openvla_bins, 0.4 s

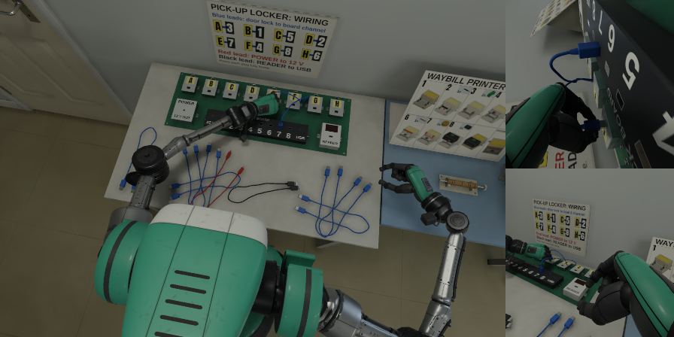R 397 22 878, -58 -7 81, 2 -100 -7, 12, tips 15 28 125, 15 66 126, 7 43 74, -10 40 66, -21 39 59. L 78 -277 1160, 19 -60 78, -98 -8 18, 2, tips 12 -35 124, 17 -59 126, 6 -45 62, -10 -43 56, -22 -42 51. Base. Camera 1061, 0 -32 -95

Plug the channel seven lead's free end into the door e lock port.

128 128 128 128 128 128 31 128 128 128 128 128 128 128 128 128 128 128 128 128 128 128 123 129 136 127 133 126 0 128 128 128 128 128 128 128 128 128 128 128 128 128 128 128 128 128 128
